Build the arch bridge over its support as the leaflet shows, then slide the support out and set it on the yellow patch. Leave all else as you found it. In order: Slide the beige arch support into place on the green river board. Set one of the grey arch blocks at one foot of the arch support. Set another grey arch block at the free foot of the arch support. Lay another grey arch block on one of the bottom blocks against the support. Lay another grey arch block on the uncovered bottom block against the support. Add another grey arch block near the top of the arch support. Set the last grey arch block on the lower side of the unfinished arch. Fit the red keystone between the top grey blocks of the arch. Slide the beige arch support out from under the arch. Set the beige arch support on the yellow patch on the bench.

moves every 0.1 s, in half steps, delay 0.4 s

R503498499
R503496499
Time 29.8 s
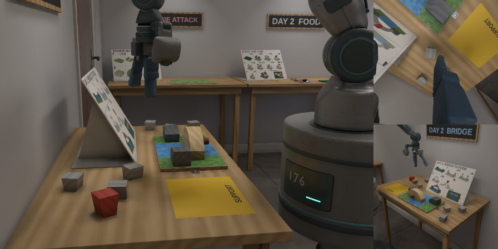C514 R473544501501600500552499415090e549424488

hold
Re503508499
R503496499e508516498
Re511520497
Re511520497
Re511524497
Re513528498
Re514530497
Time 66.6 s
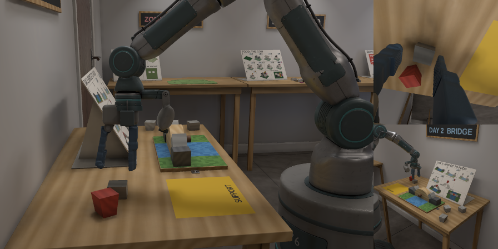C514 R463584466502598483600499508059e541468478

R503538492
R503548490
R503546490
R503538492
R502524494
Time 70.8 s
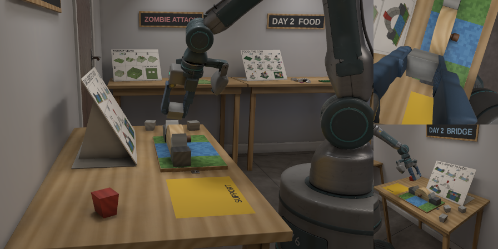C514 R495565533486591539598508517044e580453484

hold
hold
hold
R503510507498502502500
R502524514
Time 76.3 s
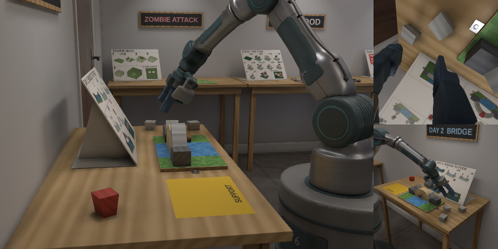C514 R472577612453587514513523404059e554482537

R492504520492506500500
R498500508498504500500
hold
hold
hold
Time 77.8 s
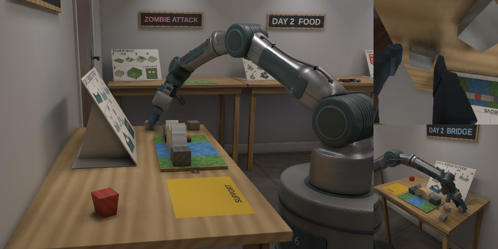C514 R460594627454589502493499400059e543508552

hold
hold
hold
R502496500500500502477
hold
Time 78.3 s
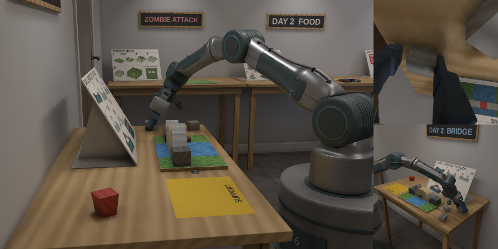C514 R458598628454589503493499400059e542511553

hold
hold
hold
hold
hold
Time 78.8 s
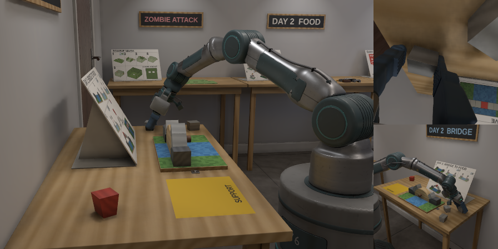C514 R458597628453588503493499400044e543511553

hold
R504484498
R504466496502502500500
R505436492506516502500
R509414481510532505500
R515400466511544509500
R520400450508550509500
R525408436500552508500
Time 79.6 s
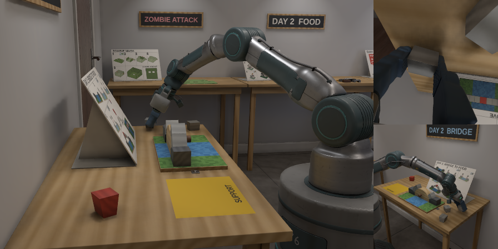C514 R459592628453588506488501401044e544505551

R529416424494554506500
R532430417483554501500
R536442408473554498500
R539460401463552491500
R541474397458552486500
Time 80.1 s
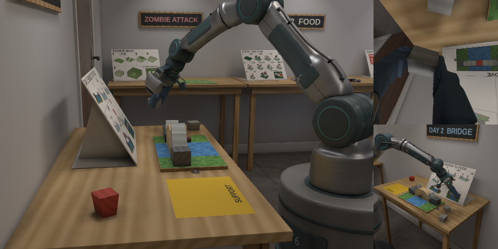C514 R464568614455584531446502416044e552477529

R541490397453548478500
R539504402451546476500
R535520410453540473500
R533534423455534472500
R524542443462528474500
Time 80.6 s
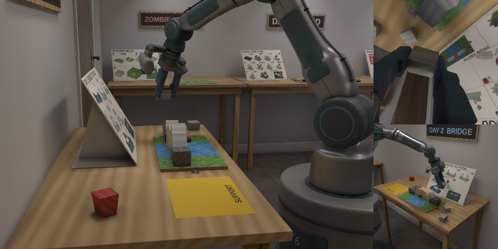C514 R473558589476595520413489451044e556468516

R516542465471522479500
R508534483481512485500
R505522495489506492500
R505508497
hold
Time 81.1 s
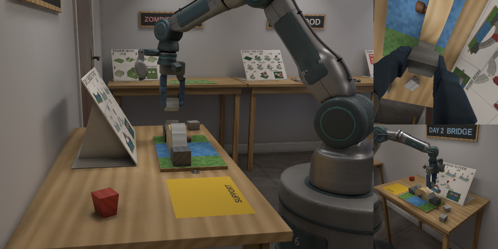C514 R480567572500600490402498482044e549473519

R502498498
hold
hold
hold
R503510492502500500500
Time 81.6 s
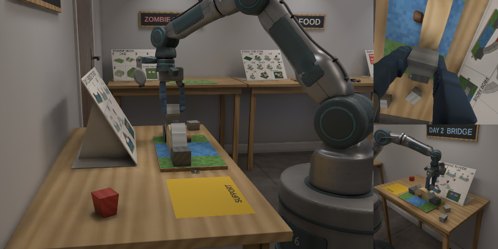C514 R480570571503599486401501485044e547476522

R504524486
R502530484502500500500
R502528486
R503522492
R504514499
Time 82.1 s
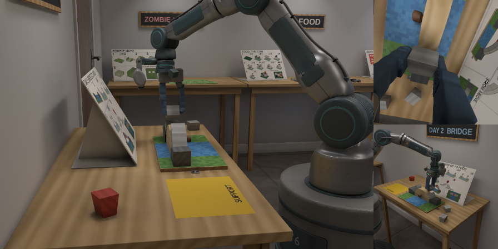C514 R480573569503599486401501485044e547476521

R504508501
R502506500
hold
R502500498
hold
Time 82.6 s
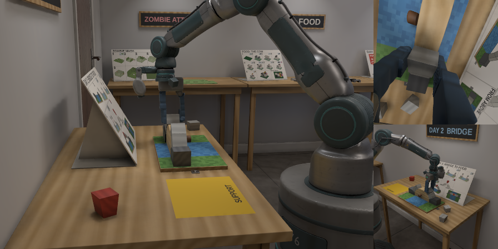C514 R480579568503599487401501485044e546476521

hold
R502498500
hold
hold
hold
hold
hold
hold
hold
R502498500500500500515
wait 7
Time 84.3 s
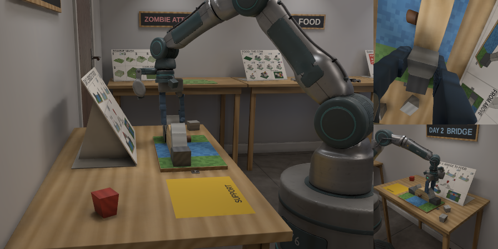C514 R480579568503599487401501485044e545477521

hold
R500498498
R498496498
R498484500
R500468502502502502500
R501446508509508505500
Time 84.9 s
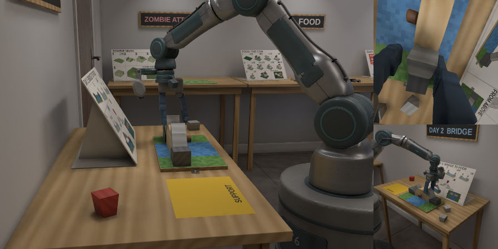C514 R480579568503599487401501485059e545477521

R504434517515520510500
R508442533524536517500
R516460548530548523500
R519478554530554528500
R523488556525556532500
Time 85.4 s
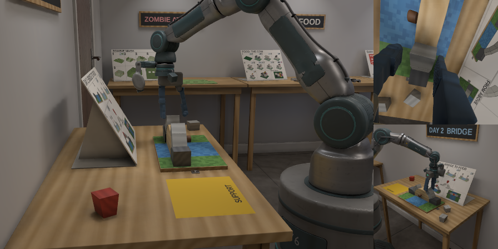C514 R479570570499600492400498492059e549472518

R523496557519556535500
R524500558513556538500
R524502555506556539500
R524504555500556541500
R524504554495556541500
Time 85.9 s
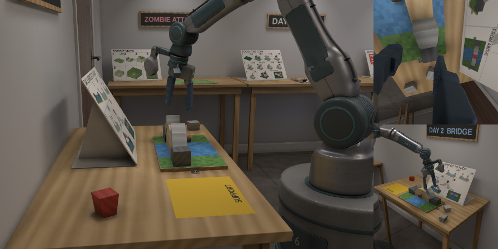C514 R484565584477595520411471535059e562464512

R525508553488554540500
R525510553479552538500
R526512552474550538500
R522514551469548535500
R522518551463546531500
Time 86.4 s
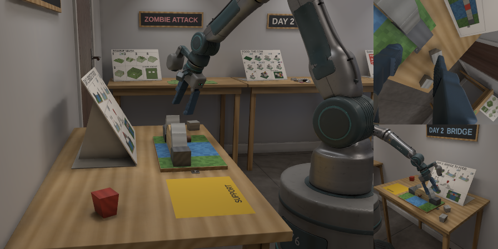C514 R489567598459584535454448572059e568462514

R519520552457544529500
R516526550454542525500
R504534541453540520500
R492540532458534516500
R480544519473520509500
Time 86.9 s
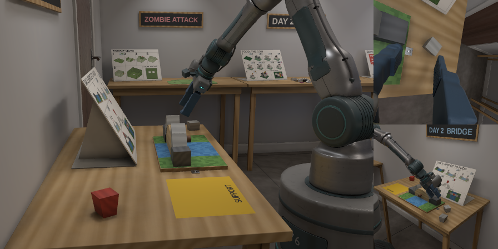C514 R494572612449581530506469595059e569467525

R476540510488510503500
R478530504
R488516502500500500500
R496506501
R500500500
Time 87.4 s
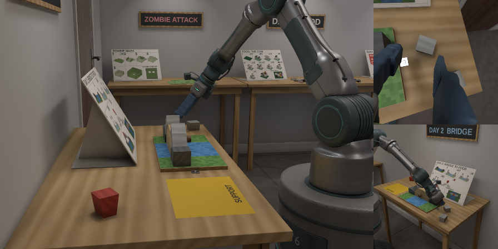C514 R492582620446582518532500595059e565477538

hold
hold
R496506499
R488516502
R478532505
R472540509501500502500
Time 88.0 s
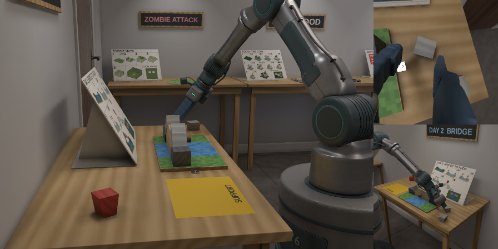C514 R490585620446582518532501595059e563479540

R473540509
R479530507
R488518502
R492510501
R495504497
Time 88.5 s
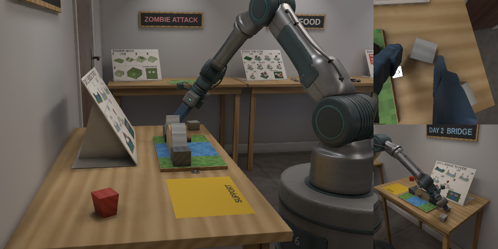C514 R485593622446582517532501595059e559485544

R496502495
R500500494
R501498496
hold
R502496499500500500477
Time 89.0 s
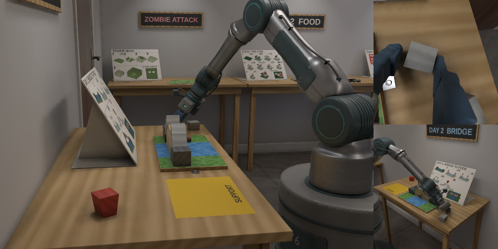C514 R481597622446582518532501595059e557487545

hold
hold
R501498497
hold
hold
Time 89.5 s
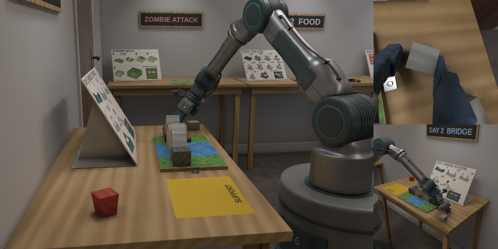C514 R481597622446582518532500595049e557487545

hold
R502498499500500500490
hold
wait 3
R502484499
R501464497504498499500
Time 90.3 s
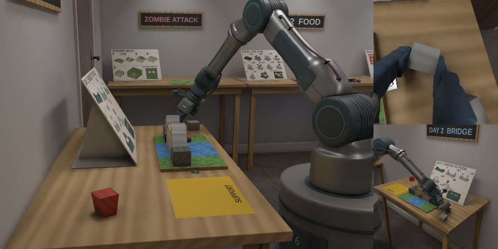C514 R481597622446582518532501595044e557487545

R501434489520488496500
R502410479535476491500
R503396462546464484500
R503396451550458479500
R502402440546454476500
R501410432542452471500
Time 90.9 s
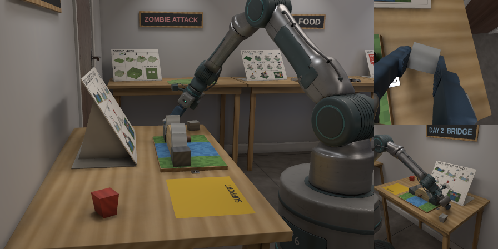C514 R481586620446581524523487596044e559480538

R502420424536450466500
R502430417529448464500
R503440411520446461500
R505450408513444458500
R505464401505442458500
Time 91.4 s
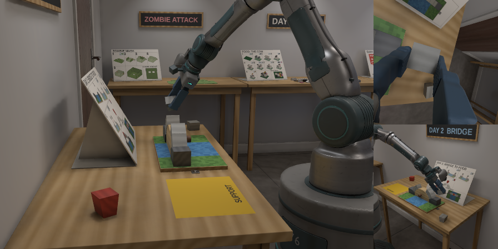C514 R481561604453581535476450583044e566464517

R504476398497442460500
R505488397489442462500
R506500395481442465500
R506514395473442467500
R506526396469442469500
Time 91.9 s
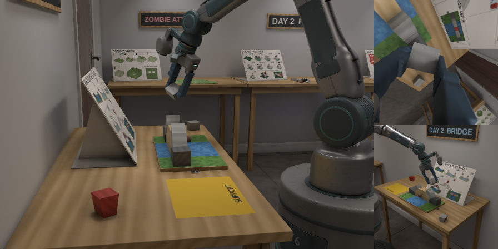C514 R482550580468592524424460551044e569459504

R507538405464446475500
R508544414462452478500
R507548433465460483500
R506544452470470488500
R506534470478482494500
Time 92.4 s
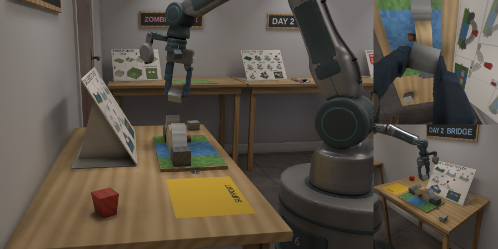C514 R483554554491599493401491508044e562461505

R504520482488490499500
R503508492
R503502496
hold
hold
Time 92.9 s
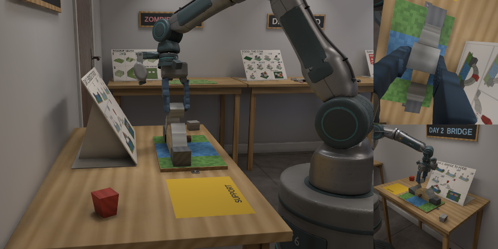C514 R484564543504596471401500485044e553467510

R502512502
R499526504
R499534504
R502532502
R504524501
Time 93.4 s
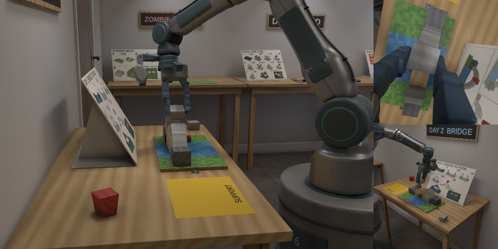C514 R484566542504595470401500485044e553467511

R505514497
R503506496
R503504496
R503502496
hold
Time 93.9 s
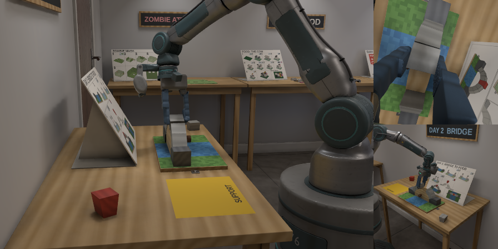C514 R484574543504595470401500485044e551469513

R502500498
hold
hold
R502498498
hold
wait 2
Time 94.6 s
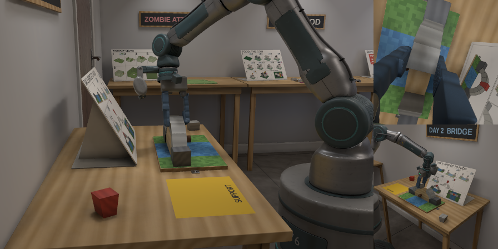C514 R484574543505595470401500485044e550470513

hold
hold
hold
hold
R502498498500500500515
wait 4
R500498500
R498496500
R498486502
R499470508502500502500
R500446522507500507500
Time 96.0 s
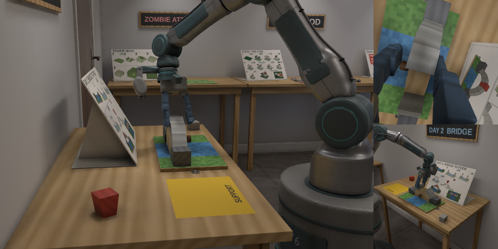C514 R484575542505595470401500485059e550470513

R504432539518500515500
R509444566534500526500
R517466590546500536500
R523486606554498538500
R528496613556498535500
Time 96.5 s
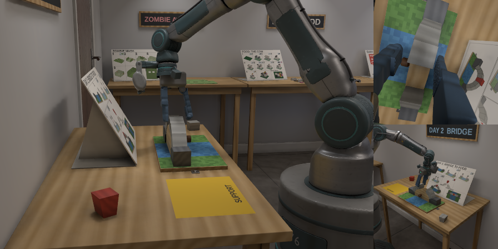C514 R483567546502596474401497484059e554466510

R529506614553498531500
R531510614550498524500
R534512612544498514500
R534514610538498505500
R534520608527498497500
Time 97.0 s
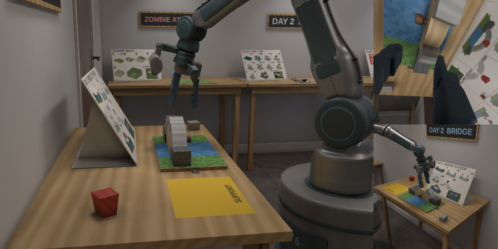C514 R488562571472595515406476477059e570458504

R536524607520498490500
R537530606512500480500
R533538602506500475500
R524546589501500473500
R518554574497502474500
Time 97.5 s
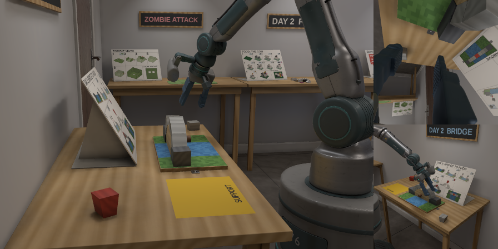C514 R496566599465584542408478467059e570461513

R507552551497502482500
R500548532
R496532516
R499520508
R499506504
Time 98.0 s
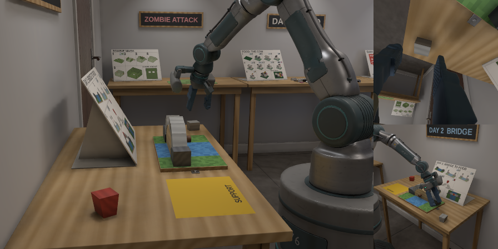C514 R502578622483589543406498466059e560473529

hold
hold
R503498499
R502500501
R501508504
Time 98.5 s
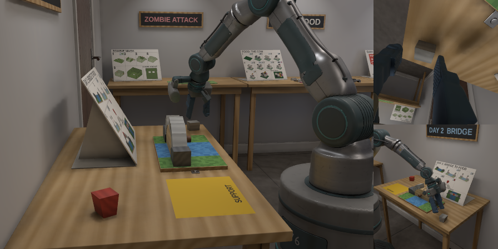C514 R501584626484589543406500466059e558476533

R498520510
R496534518
R494544523
R494542521
R496532516
R497518509
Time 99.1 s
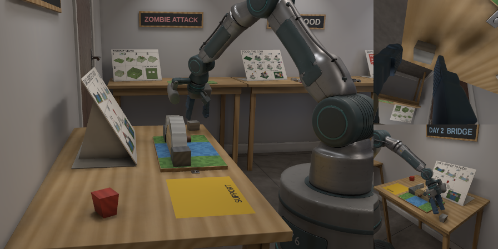C514 R500588627484589543406500466059e557479535

R498512506
R503506503
R508502503
hold
hold
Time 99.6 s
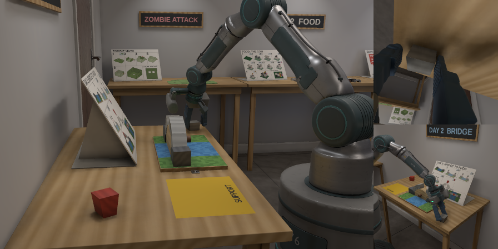C514 R498597632484589543406500466059e554485540

R503498499500500500477
hold
hold
hold
hold
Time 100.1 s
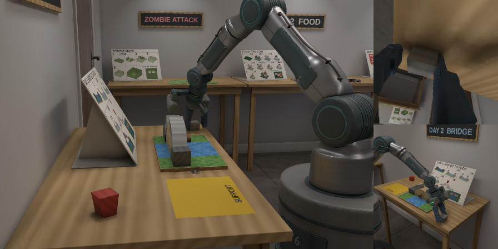C514 R499598633484589543406500466059e554485541

hold
R501482498
R501464498
R498434489502500507500
R494412476503500516500
R489396458501500522500
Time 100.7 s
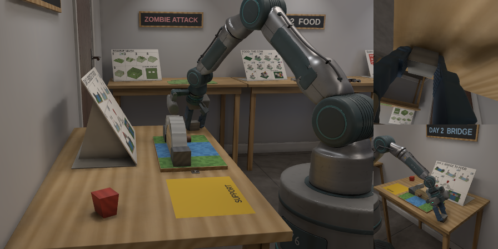C514 R499597633484589543406500466044e554485541

R487396445499500523500
R483402434498500520500
R481408426496502515500
R480416416493504511500
R480424409492504508500
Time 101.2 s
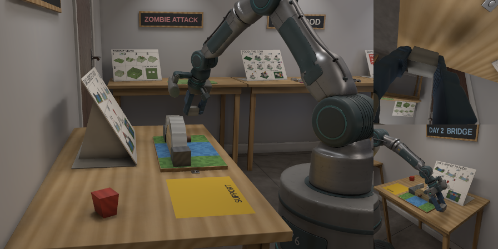C514 R497575625473585544407487466044e562472529

R480438402489504504500
R479450396486504497500
R477464390483506491500
R475478386482506487500
R477496385479506482500
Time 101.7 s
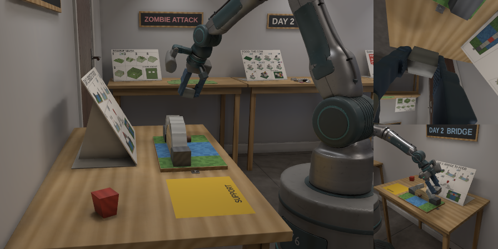C514 R491555603466585541407477470044e570460511

R479512385479508478500
R481532395480508474500
R484548410480506474500
R488558439483506479500
R493556466486504484500
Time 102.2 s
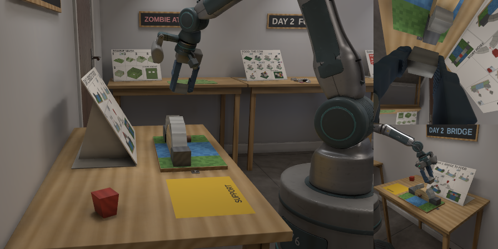C514 R485551574479593529403485479044e569458501

R498542489492502489500
R500524500
R504510503498500498500
R504500501
hold
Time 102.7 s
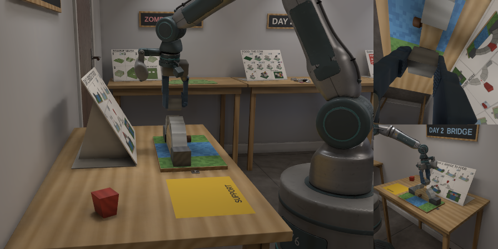C514 R482564560497598517401500485044e558462503

hold
R503512496500502500500
R501528494500504500500
R501536496
R502532498
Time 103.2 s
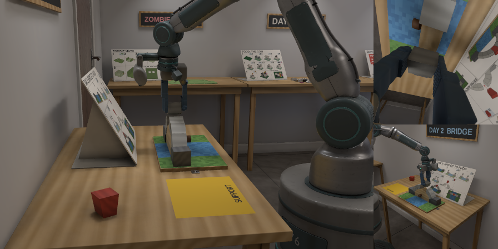C514 R482566560498599516401501485044e557463504

R502522500
R502512502
R502506502
R504504503
R504502503
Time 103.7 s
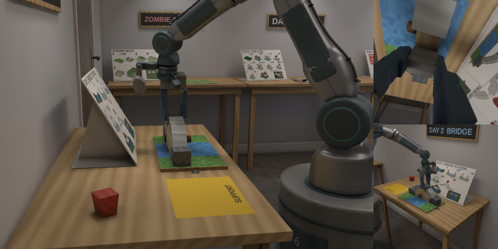C514 R482574560499599516401501486044e554465505

R502500500
R502500500
hold
hold
R502498500
hold
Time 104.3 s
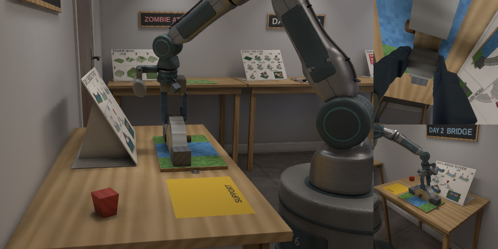C514 R481575560499599517401501486044e553465506

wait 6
R502498500500500500515
hold
hold
hold
R502496498
hold
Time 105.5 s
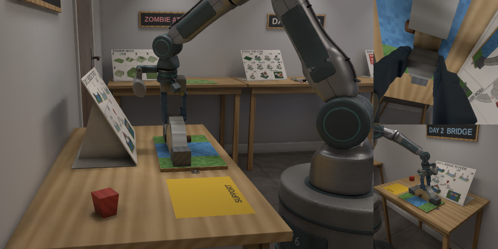C514 R481575560499599516401501486046e553466506

hold
R500498498
R498498498
R498486498
R503466494
R503436490
R503418480499502504500
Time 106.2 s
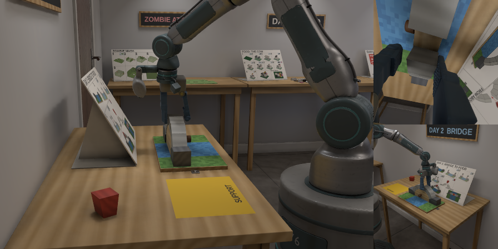C514 R481575560499599516401501486059e553466506

R493426452498510516500
R484448423498518526500
R476478401496522534500
R472500392492524536500
R473514392488526534500
